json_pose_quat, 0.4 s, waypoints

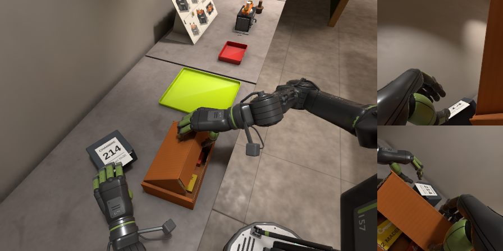R 495 -132 149, 35 9 -93, 90 24 36, 53, tips 14 12 125, 21 81 126, 4 79 126, -13 76 122, -28 77 110. L 652 28 114, 61 -62 -49, -37 33 -87, 22, tips 15 -28 124, 21 -66 125, 4 -65 126, -12 -66 122, -28 -68 109. Base. Camera 367 166 645, 26 -55 -79, -91 -41 -2
{"right": {"position": [0.495, -0.132, 0.149], "rotation": [0.115, 0.601, 0.777, 0.144], "gripper": 0.053, "thumb": [0.014, 0.012, 0.125], "index": [0.021, 0.081, 0.126], "middle": [0.004, 0.079, 0.126], "ring": [-0.013, 0.076, 0.122], "little": [-0.028, 0.077, 0.110]}, "left": {"position": [0.652, 0.028, 0.114], "rotation": [0.181, -0.341, 0.794, -0.470], "gripper": 0.022, "thumb": [0.015, -0.028, 0.124], "index": [0.021, -0.066, 0.125], "middle": [0.004, -0.065, 0.126], "ring": [-0.012, -0.066, 0.122], "little": [-0.028, -0.068, 0.109]}, "base": [0.000, 0.000, 0.000]}

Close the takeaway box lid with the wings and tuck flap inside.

{"right": {"position": [0.485, -0.133, 0.128], "rotation": [0.173, 0.592, 0.762, 0.198], "gripper": 0.037, "thumb": [0.016, 0.017, 0.124], "index": [0.021, 0.078, 0.126], "middle": [0.004, 0.075, 0.125], "ring": [-0.013, 0.075, 0.122]}, "left": {"position": [0.676, 0.006, 0.079], "rotation": [0.180, -0.340, 0.794, -0.471], "middle": [0.004, -0.066, 0.125]}}
